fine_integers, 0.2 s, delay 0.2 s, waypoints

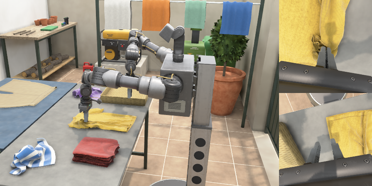R 373 -181 142, 0 9 -100, 0 100 9, 30. L 611 52 48, 5 0 -100, -1 100 0, 3. Base. Camera -21 1690 923, 16 -92 -37, -98 -18 1
37330,-18095,14192,69,-31368,-1492,3023,61094,5245,4760,-90,30925,-26,276,0,0,0

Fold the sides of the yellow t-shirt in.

37292,-17993,14197,74,-31384,-1577,3023,61112,5468,4731,-93,30848,106,0,-19,0,0
